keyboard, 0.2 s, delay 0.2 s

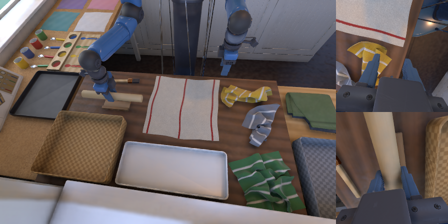R -312 637 455, 0 100 0, -14 0 -99, 36. L 226 588 552, 0 100 0, 12 0 99, 49. Base. Camera 1540, -6 87 49, 100 6 0

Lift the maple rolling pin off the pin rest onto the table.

R> d29 r2 w5 x36
